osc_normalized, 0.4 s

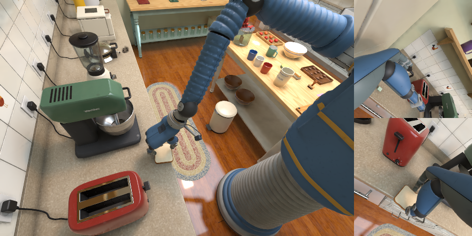R 744 -353 50, -12 -7 -99, 99 0 -12, 48, tips 27 24 198, 27 125 200, 11 70 120, -18 64 107. L 738 231 410, 40 -89 -20, -85 -45 29, 154, tips 26 17 196, 37 -167 199, 7 -168 200, -22 -169 194. Camera 850 16 836, -25 -55 -80, -94 33 7

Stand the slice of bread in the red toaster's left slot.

[-0.237, -0.006, -0.007, 0.095, -0.189, 0.035, 0.38, 0.000, 0.000, 0.000, 0.000, 0.000, 0.000, 0.000, 0.000, 0.000, 0.000, 0.000, 0.000, -0.002, 0.002, 0.001, 0.000, 0.000, 0.000, -1.00, 0.000, 0.000, 0.000, 0.000, 0.000, 0.000, 0.000, 0.000, 0.000, 0.000, 0.000, 0.000]
